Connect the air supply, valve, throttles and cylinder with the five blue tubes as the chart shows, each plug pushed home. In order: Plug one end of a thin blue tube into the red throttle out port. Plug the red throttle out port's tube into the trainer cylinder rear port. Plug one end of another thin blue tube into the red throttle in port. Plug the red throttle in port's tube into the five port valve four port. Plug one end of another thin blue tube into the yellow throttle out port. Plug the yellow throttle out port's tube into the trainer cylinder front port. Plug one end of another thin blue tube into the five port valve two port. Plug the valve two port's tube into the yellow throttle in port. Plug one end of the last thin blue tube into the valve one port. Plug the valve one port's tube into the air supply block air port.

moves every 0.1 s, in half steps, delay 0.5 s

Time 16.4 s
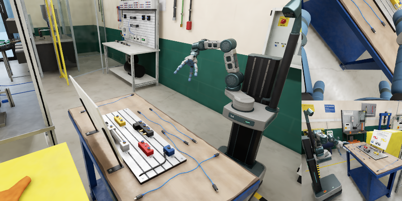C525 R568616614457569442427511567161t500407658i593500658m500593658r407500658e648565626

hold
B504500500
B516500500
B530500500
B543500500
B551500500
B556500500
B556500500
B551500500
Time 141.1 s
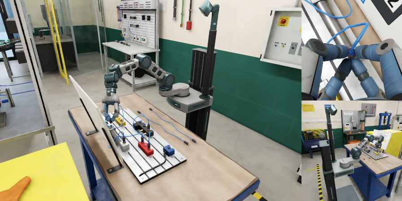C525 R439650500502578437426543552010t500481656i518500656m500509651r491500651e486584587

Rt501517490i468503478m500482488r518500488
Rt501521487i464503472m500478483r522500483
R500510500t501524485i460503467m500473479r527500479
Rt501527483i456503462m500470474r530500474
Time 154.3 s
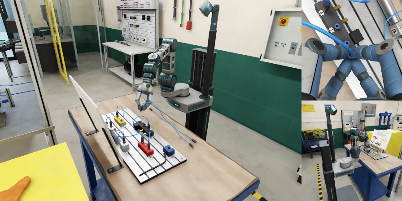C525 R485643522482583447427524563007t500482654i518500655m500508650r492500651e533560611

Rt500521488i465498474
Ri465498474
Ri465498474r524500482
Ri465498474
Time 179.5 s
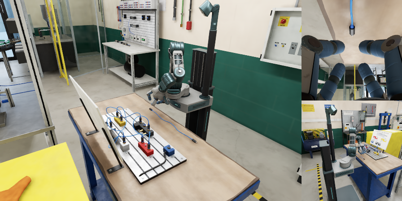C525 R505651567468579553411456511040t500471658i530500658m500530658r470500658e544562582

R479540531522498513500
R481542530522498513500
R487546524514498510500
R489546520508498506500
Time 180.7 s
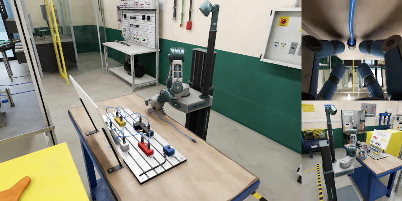C525 R500669576459564565416446500034t500474657i527500656m500527657r474500657e543570565

Rm500491496r509500496
Ri491500496m500497498r503500498
Rm500499499
hold
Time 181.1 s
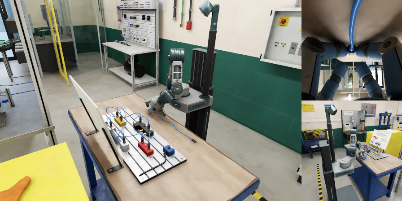C525 R500670576459564565416445501017t500481654i519500654m500516653r484500653e542570564

hold
R498504498
R498496496
R498482492498498502500
R498462488494496502500r501500500
R499436478488492504500t500502499i496500498m500504502r496500502
R495414468482486506500i497500499m500505503r495500503
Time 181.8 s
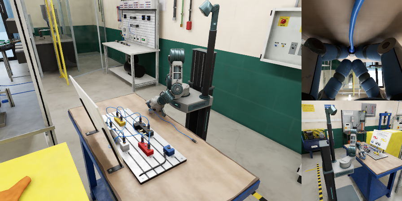C525 R500670576459564565416446501012t500481655i519500655m500512651r488500651e542570564

R491402446472476505500t500503499i496500498m500503502r497500502
R488400428466466503500t500504498i494500497m500499500r501500500
R482416412472452501500t500505497i492500496m500497498r503500498
R481438401482440502500t500506497i491500496m500496498r504500498
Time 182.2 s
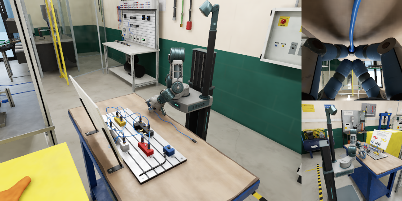C525 R499662573456567560417445501014t500480655i520500655m500513651r488500651e544567571

R481460395490434502500r503500498
R479476393496432506500t500507498i490500496m500497499r503500499
R481490393502432508500
R483500396506432510500
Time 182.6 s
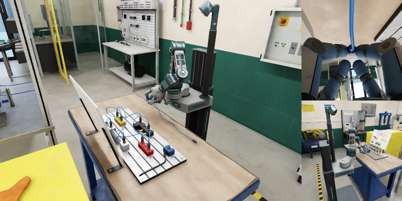C525 R497644560446576536418443496017t500480655i520500655m500515653r485500653e546561589

R485508402508432510500
R484516408510432512500
R486526416512434512500
R490536424514434512500
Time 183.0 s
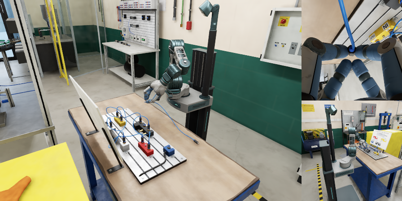C525 R493637537435576503429441462013t500480655i519500655m500512652r488500651e545561593

R492544438514438510500
R493550452514442510500
R495550466510452508500
R499544478508464504500
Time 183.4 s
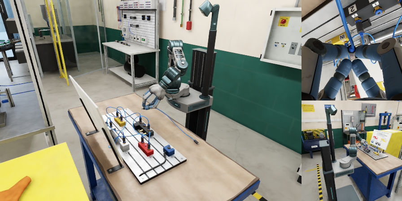C525 R489640514435571474465441427013t500480656i519500655m500512652r489500652e541561590

R500526490504480502500
R500510498502492500500i491500496m500499500r501500500
Rt500505498i492500497m500501501r499500501
Rt500502500i497500500m500505503r495500503
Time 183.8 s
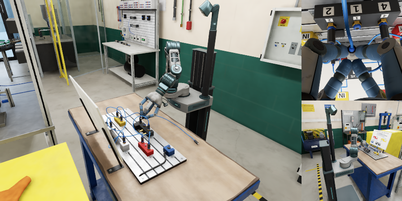C525 R488648503443570458499447415013t500480656i519500655m500512652r489500652e536563586

Ri498500500m500506503r494500503
R504504502t500501500i498500500m500506503r494500503
R506506504
R504508502498498502500t500502499
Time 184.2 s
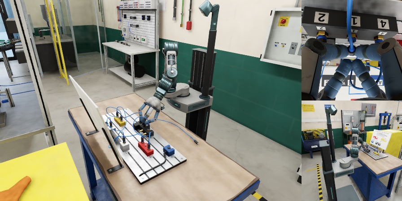C525 R488653501447571453510450414013t500480656i520500655m500512652r488500652e534563586

R502508500
R500506502496500504500
R502506502496500506500
R502510502494500508500i498500499
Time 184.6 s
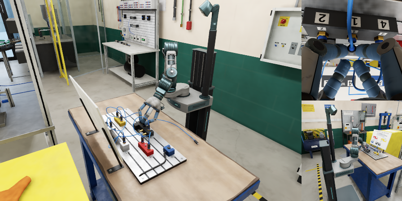C525 R488654501447571453510450414020t500479657i521500657m500518655r482500655e535563586

R500514502494500508500t500501500
R500516502494500508500
R502514502494500506500
Ri499500500
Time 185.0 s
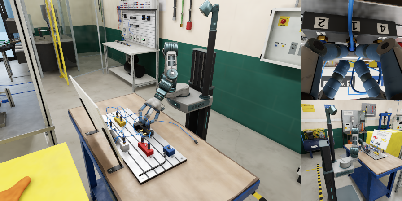C525 R489655502446568450512448415020t500480656i521500657m500519656r482500656e535564585

Rr499500501
Rm500501501
hold
hold
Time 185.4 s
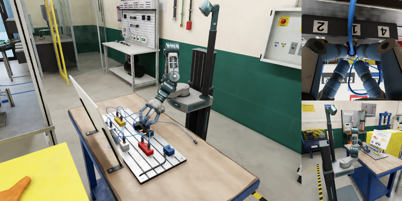C525 R489656502442562447515445418020t500480657i520500656m500519656r482500656e537564582

hold
hold
hold
hold
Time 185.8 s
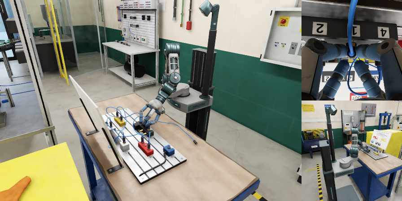C525 R489656502442561446516444419021t500479657i520500656m500520656r480500657e537564582

R500498500494508492500t500504498i495500498m500495497r505500497
R500486500484514484500t500516492i478500488m500478487r522500487
R500472500477520477500t500528483i461500472m500462472r538500472
R502460500471526473500t500528482i461500470m500467474r533500474
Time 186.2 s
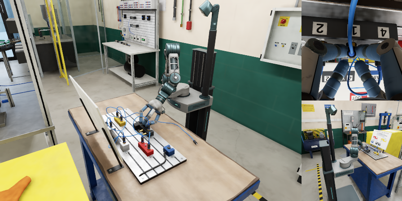C525 R489656502442561446516444419022t500479657i520500656m500520657r480500657e537564582

R502456500467530467500i461500469m500472477r528500477
R502456502465532463500t500529480i458500465m500469473r531500473
R502460504465534461500t500532477i454500459m500465468r534500468
R504462504465534461500
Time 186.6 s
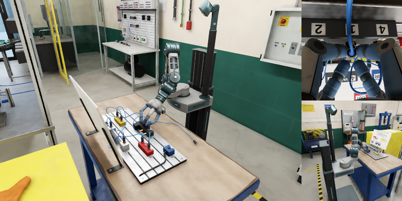C525 R489653502443562446502435424009t500482656i518500656m500509651r491500651e536563585

R506466504465534461500
R504468508467534461500
R506472510469534459500
R506476510471534457500
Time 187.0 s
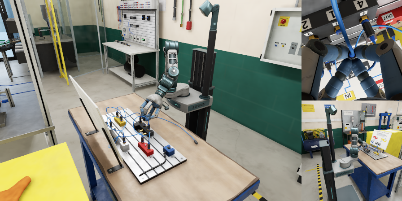C525 R489645502446562443472423443007t500483655i518500656m500509651r492500651e536561594

R506480510471534457500
R506484512473536457500e495500528
R508490514475536455500
R508492516477536455500
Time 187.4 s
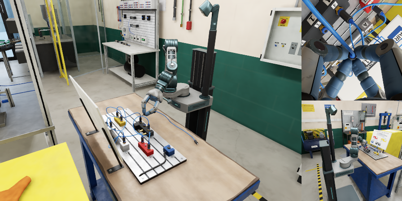C525 R491637503450563441435428478006t500483655i518500656m500509651r492500650e536560602

R508496514479538455500
R508502512479538455500t500530479i454500458
R506508512481540457500
R502512512483540458500
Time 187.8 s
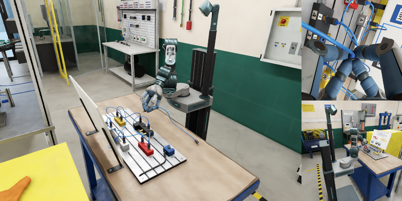C525 R492634506455566440415448507006t500483655i518500656m500509651r492500650e536560608

R502514508485542456500t500531478r534500468
R500518508487542456500
R500524506487544458500
R498528506489544460500
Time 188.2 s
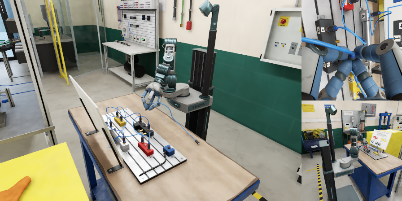C525 R494634509461571442410485542007t500483655i518500656m500509651r492500650e537560611

R498530504491542462500
R496530502491538466500
R496526500493532472500
R496522500497524478500
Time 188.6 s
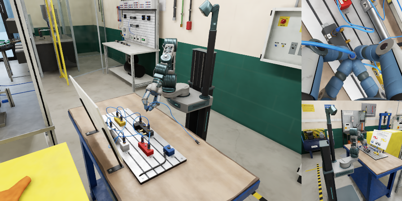C525 R495638511467576445425514565006t500483655i518500656m500509651r492500650e537560610

R498512502498514488500
Rt500529479i456500462m500467471r532500471
Rt500525484i461500470m500473478r527500478
Rt500522487i465500475m500477483r523500483
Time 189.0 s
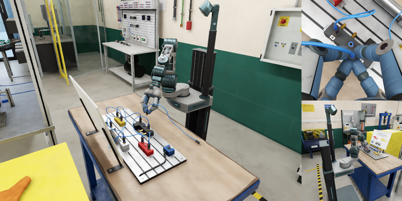C525 R494644511472581448454536581006t500483655i518500656m500509651r492500650e535560605

hold
hold
R492506482500500502500
R485512464498500506500
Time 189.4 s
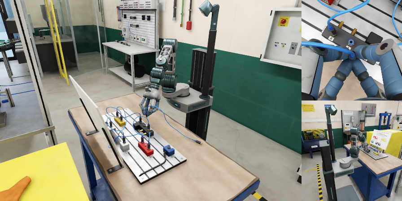C525 R494646512474582450465540585007t500483654i518500656m500509651r492500651e535560604

R483518460498500508500
R485518470498500506500t500524485i463500472m500474480r525500480
R492518484t500527482i459500466m500470475r529500475
R498520496500500502500i459500467r529500476
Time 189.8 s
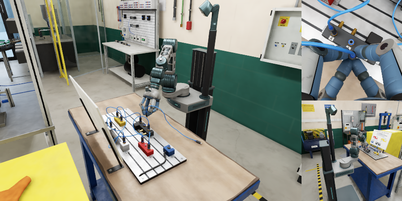C525 R494647511473582450464540584007t500483654i518500656m500509651r492500651e535560602

R500518500t500522487i465500474m500476482r523500482
R500514500
R500512500
R500510502
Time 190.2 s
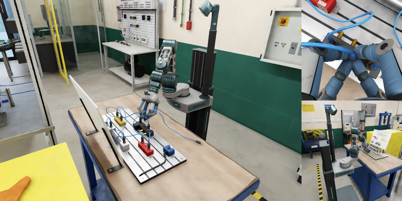C525 R490651504470581449463539584007t500483654i518500656m500509651r492500651e533561594

R500512502
R500518500t500525484i460500469m500472477r527500478
R500516500t500528481i457500464m500468473r531500473
Rt500531478i454500458m500465467r534500468
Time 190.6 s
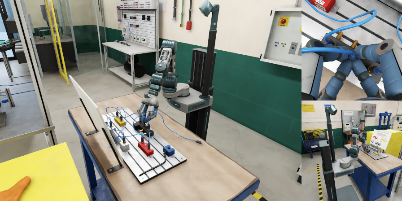C525 R490654503470581449462539584007t500483654i518500656m500509651r492500651e532562592

hold
hold
R500518500i454500458
R500526500
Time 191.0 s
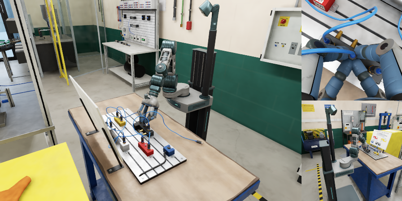C525 R490655504469580448462539584006t500484654i518500656m500509651r492500651e532562591

R502534502
R502538502
R502538502
hold
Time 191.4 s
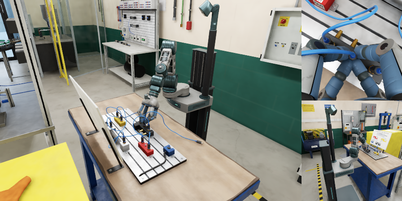C525 R490656504469580448462540584006t500484654i518500656m500509651r492500650e532562591

hold
hold
R500522502
R500514500t500530479i454500459m500466469r533500470
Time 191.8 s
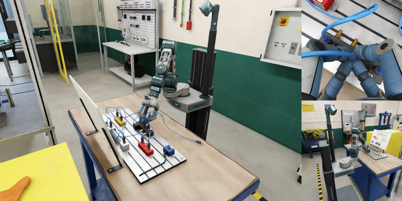C525 R490657504468579447462540583006t500484654i518500656m500509650r492500650e532562590

R500508500t500521487i464500473m500476481r523500482
R500502500t500503498i488500492m500499498r500500499
R500500500t500489503i508500501m500517506r482500507
Rt500487504i510500502m500519507r480500507
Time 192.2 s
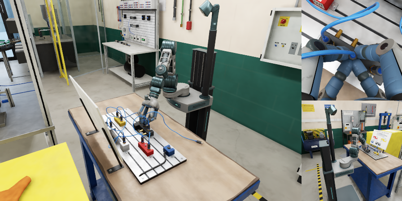C525 R490657504469579448462540583006t500484654i518500656m500509651r492500650e532562591

Rt500487503i511500502
Rt500494502
Rt500499500i502500501
Rt500502500m500503501
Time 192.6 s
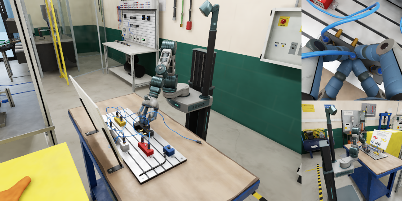C525 R490657504469580449462539584012t500481655i520500655m500512651r488500652e532562591

R502498502t500501499i499500500m500505501r498500500
R506484510500498498500
R511466520500496496500t500499500m500505501
R517446526502486498500i501500500m500501500
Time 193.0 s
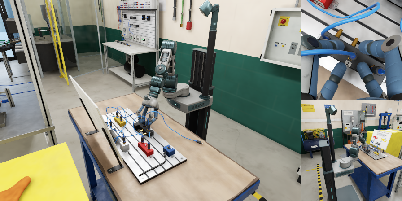C525 R490657504470580449462539584037t500470658i530500658m500526657r472500657e532562591

R521436527502474500500m500499500
R521436521504460504500
R518438512504448510500
R516444502502442518500
R518450496499438522500
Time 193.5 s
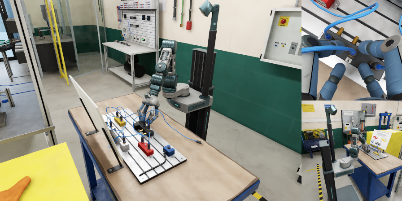C525 R492652507472581448461539583041t500471657i529500658m500531658r471500657e534561599

R522460489499438522500
R524466483499438522500
R531474477497438524500
R537478473493438524500
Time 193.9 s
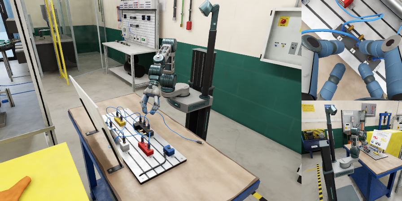C525 R497637510486581443430533564040t500470658i530500658m500530658r470500657e533560610

R541482471493438524500
R543486467491440524500
R549490463489440522500
R553494461487440522500
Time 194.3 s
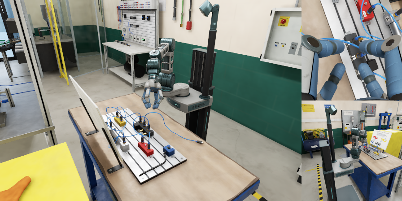C525 R503629507499579438405518524040t500470658i530500658m500530658r470500657e530560611

R555498459485440522500
R559502458483440520500
R561508458481440520500
R561516460481440520500
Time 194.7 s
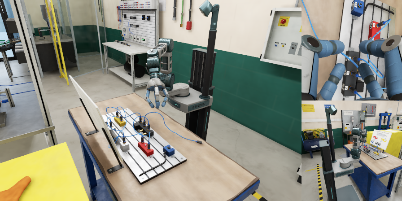C525 R512626501512577437401503485040t500470658i530500658m500529658r470500657e527561606

R559526464480440517500
R557538465480440515500
R553552469478440515500
R553562473478440513500
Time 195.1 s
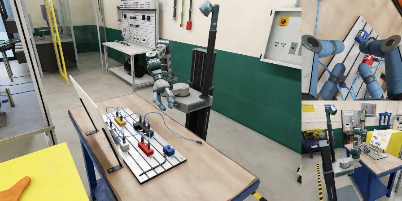C525 R524626492529573438419484444040t500470658i530500658m500529658r470500657e523563596

R549572479478444511500
R540578485480450507500
R530572491484460506500
R520558495488472504500
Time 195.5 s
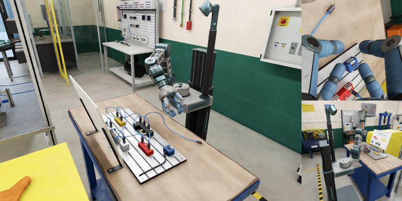C525 R538632484546569444454465418040t500470658i530500658m500529658r470500657e519568582

R510532498492486502500
R502510500
R500500502500500500500
R500500500
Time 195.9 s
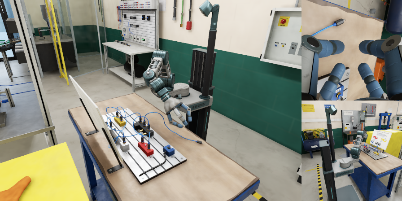C525 R548648480561566456491450414040t500470658i530500658m500529658r470500657e515579568

hold
R502500500
R520508495
R542518487500498500500
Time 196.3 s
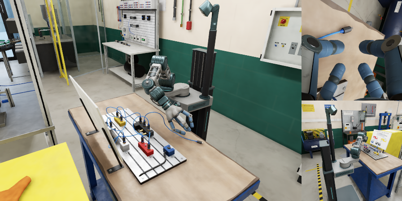C525 R550654480564564458500446416040t500470658i530500658m500529658r470500657e514581565

R559526482
R561532482500498500500
R554536483500498500500
R544538487
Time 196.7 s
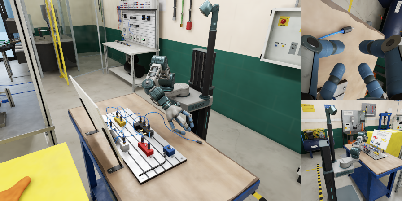C525 R550654480564564458500446416040t500470658i530500658m500529658r470500657e515582564

R530536491
R518530494500500500500t500501500i499500500m500499500
R508522498t500504499i494500498m500494498r505500499
R502516500t500505500i495500500m500495500r504500500
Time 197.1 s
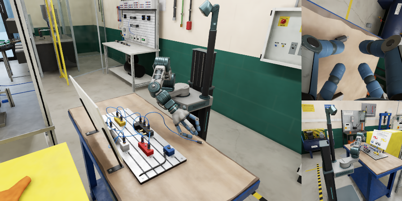C525 R563660476565564460502446416040t500470658i530500658m500529658r470500657e521584559

R498512504r504500500
R496512504t500502499i496500499m500496499r503500499
R496512502t500506498i489500496m500489496r509500497
R496514502t500509496i483500492m500483492r514500494
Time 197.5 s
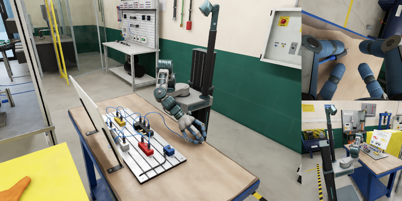C525 R568668474565564460502446416038t500471657i529500658m500528658r471500657e523587555

Ri486500494m500486494
Rr510500496
Rt500505498i497500499m500497499
hold
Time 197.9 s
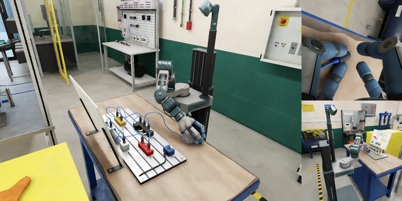C525 R568670475566564460502446416024t500479655i522500656m500522656r479500655e523588555

hold
R498502500
R498496500
R496482498500500500500
R492466498496500498500t500504499i500500499m500500499r508500497
